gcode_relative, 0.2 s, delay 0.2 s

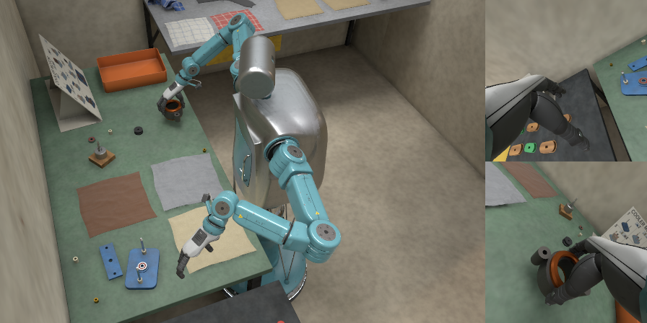R 312 -503 78, 0 0 -100, 99 16 0, 83, tips 15 -3 125, 22 95 126, 4 95 126. L 401 429 283, 0 0 -100, -88 -47 0, 96, tips 15 12 123, 21 -106 124, 4 -106 125. Base. Camera 511 1161 1512, -21 -65 -73, -96 28 3

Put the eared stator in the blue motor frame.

T1 G91 G1 X0.4 Y0.5 Z23.7 A0.0 B0.0 C0.0 S67.9
